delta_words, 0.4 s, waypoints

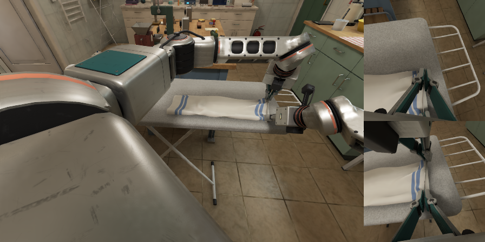R 355 428 467, 0 69 73, 100 4 -3, 3. L 386 398 575, 23 89 40, 87 0 -50, 3. Camera 1328, 0 69 72, 100 0 0

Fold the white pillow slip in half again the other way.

R left 4 down 7 near 1 tipleft 1 open 1 L right 1 away 1 tipaway 0 open 1
